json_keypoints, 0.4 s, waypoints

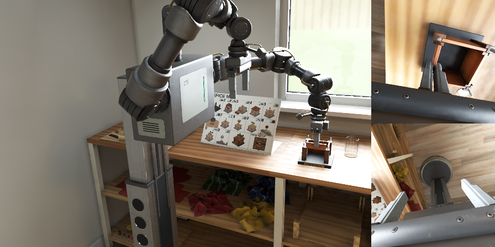R 317 -18 468, 0 0 -100, 0 -100 0, 110. L 511 469 108, 0 0 -100, -1 100 0, 5. Base. Camera 722 -1101 755, -47 82 -33, 87 48 -6
{"right": {"points": [316.7, -17.9, 588.4, 316.7, 47.1, 468.4, 316.6, -82.9, 468.4]}, "left": {"points": [511.2, 469.0, 228.4, 511.0, 481.9, 108.5, 511.4, 457.0, 108.4]}, "base": [0.0, 0.0, 0.000]}

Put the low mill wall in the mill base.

{"right": {"points": [316.6, -17.9, 588.4, 316.6, 47.1, 468.4, 316.5, -82.9, 468.4]}, "left": {"points": [511.6, 469.3, 219.0, 511.5, 479.8, 99.0, 511.8, 459.8, 99.0]}}
